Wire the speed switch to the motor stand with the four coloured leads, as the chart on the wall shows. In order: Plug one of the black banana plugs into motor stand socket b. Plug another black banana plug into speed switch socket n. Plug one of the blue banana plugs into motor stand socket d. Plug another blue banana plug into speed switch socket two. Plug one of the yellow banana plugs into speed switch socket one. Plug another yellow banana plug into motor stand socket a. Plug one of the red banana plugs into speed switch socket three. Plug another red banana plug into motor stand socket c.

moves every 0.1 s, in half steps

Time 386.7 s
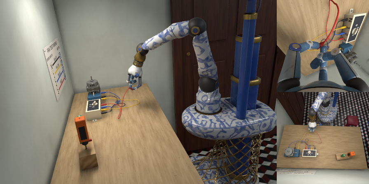C523 R471625572461592501415464539011t500481639i482490595m501501641e565539540

R476500555530448503500
R476500555529448502500
R474504553529448502500
R474504553529446502500
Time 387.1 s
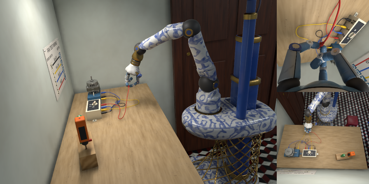C523 R466625583459591505409459497011t500481639i482490595m501501641e558541542

R471506554530446500500
R471508554530448500500
R471510554530448500500e462516516
R471512554530448500500
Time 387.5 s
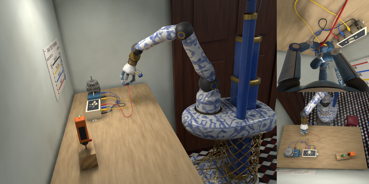C523 R460627595457590507419464454011t500481639i482490595m501501641e550544546

R470516552530448500500
R469518554531448499500
R467524553531448499500
R467530553531448499500
